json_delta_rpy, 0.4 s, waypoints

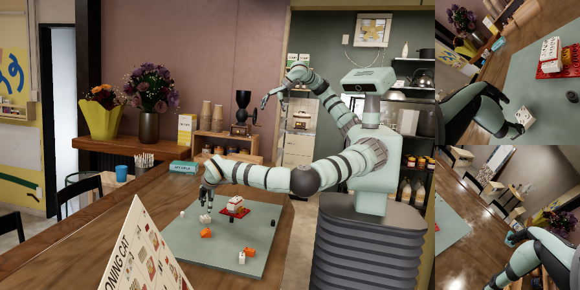R 421 -103 421, 0 0 -100, 100 0 0, 81, tips 13 -10 103, 18 89 104, 3 90 105. L 573 334 72, 0 -1 -100, -69 73 0, 30, tips 13 -10 104, 13 -68 105, 5 -37 63. Base. Camera 216 1400 526, 29 -94 -19, -95 -31 6

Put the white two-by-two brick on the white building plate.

{"right": {"position": {"x": -0.7, "y": -0.1, "z": 0.1}, "rotation": {"roll": 0.1, "pitch": 0.0, "yaw": 0.0}}, "left": {"position": {"x": -0.5, "y": -0.9, "z": -6.4}, "rotation": {"roll": 0.3, "pitch": -0.2, "yaw": 0.1}, "thumb": {"thumb_x": -0.1, "thumb_y": -0.6, "thumb_z": -0.4}, "index": {"index_x": -0.1, "index_y": -0.2, "index_z": 0.0}, "middle": {"middle_x": -0.8, "middle_y": 0.0, "middle_z": -0.4}}, "base": {"forward": -0.1, "left": 0.0, "turn_left": 0.0}}
